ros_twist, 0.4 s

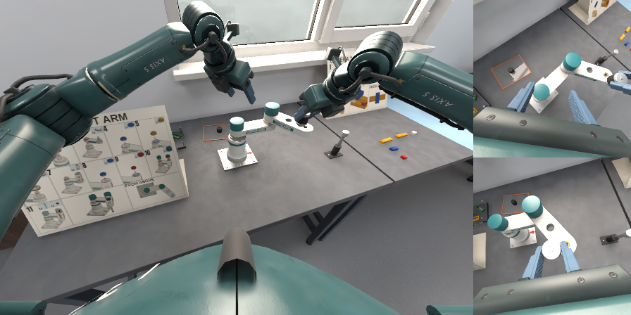R 537 -196 242, 52 17 -83, 32 -95 0, 33. L 587 -13 279, 45 -35 -82, -61 -79 0, 67. Base. Head 0 45. Camera 111 0 497, 71 0 -71, 0 -100 0

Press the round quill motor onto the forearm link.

right_twist: {linear: {x: 0.047, y: 0.018, z: -0.015}, angular: {x: 0.00, y: 0.00, z: 0.00}}
right_gripper: {position: 0.023}
left_twist: {linear: {x: 0.000, y: 0.000, z: 0.000}, angular: {x: 0.00, y: 0.00, z: 0.00}}
left_gripper: {position: 0.067}
cmd_vel: {linear: {x: 0.000, y: 0.000}, angular: {z: 0.000}}
head: {pan: 0.00, tilt: 0.00}
